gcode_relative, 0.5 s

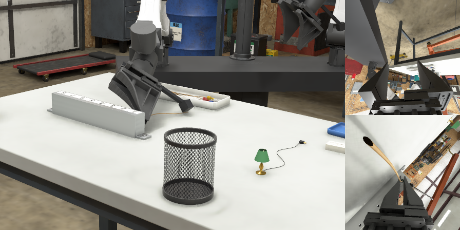R 715 -396 27, 90 -26 -35, 44 45 78, 8. L 269 68 110, 4 -62 -78, 97 21 -13, 75. Camera 1857 -494 389, -95 13 -30, 13 99 3

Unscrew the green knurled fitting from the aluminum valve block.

T1 G91 G1 X-0.5 Y-0.4 Z-0.3 A-22.8 B21.6 C-4.3 S3.0
T2 G91 G1 X0.0 Y-0.1 Z0.0
